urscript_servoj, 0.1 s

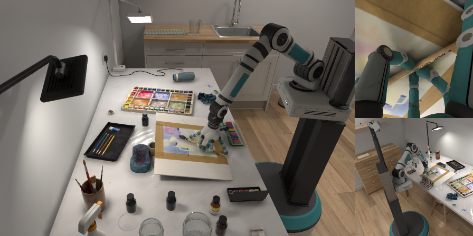R joints -32 51 97 -8 24 -31, 559 301 19, 15 3 -99, 32 95 7, 8, tips 0 -11 131, 105 -34 136, 7 10 131, -7 10 132, -105 -34 136. Torso joints 691. Base. Camera 593 1360 891, 10 -83 -55, -99 -14 3
servoj([-0.5670, 0.8834, 1.6999, -0.1428, 0.4165, -0.5493])
rq_move(243)
set_thumb([0.000, -0.011, 0.131])
set_index([0.105, -0.034, 0.136])
set_middle([0.007, 0.010, 0.131])
set_ring([-0.007, 0.010, 0.132])
set_little([-0.105, -0.034, 0.136])
set_torso([0.691])
set_base([0.000, 0.000, 0.0000])

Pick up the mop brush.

servoj([-0.5661, 0.8853, 1.6983, -0.1363, 0.4169, -0.5557])
rq_move(255)
set_thumb([0.000, -0.003, 0.125])
set_index([0.099, -0.032, 0.140])
set_middle([0.003, 0.004, 0.127])
set_ring([-0.003, 0.004, 0.126])
set_little([-0.100, -0.033, 0.139])
set_base([0.000, 0.000, 0.0001])
